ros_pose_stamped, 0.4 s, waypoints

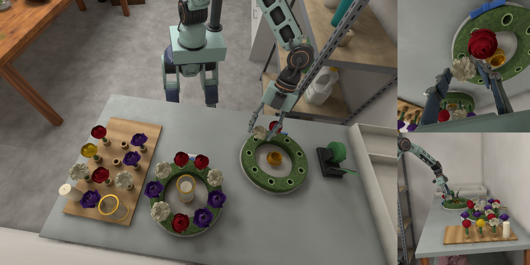R 586 180 108, 27 -21 -94, 60 80 0, 62. Base. Camera 930 -136 716, -52 12 -85, 16 99 4
pose: {position: {x: 0.5859, y: 0.1798, z: 0.1079}, orientation: {x: 0.312, y: 0.934, z: -0.057, w: 0.164}}
gripper: {position: 0.0623}
base: {forward: 0.0000, left: 0.0000, turn_left: 0.000}

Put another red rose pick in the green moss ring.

pose: {position: {x: 0.5855, y: 0.1747, z: 0.1431}, orientation: {x: 0.312, y: 0.934, z: -0.057, w: 0.163}}
base: {forward: -0.0001, left: 0.0002, turn_left: 0.000}
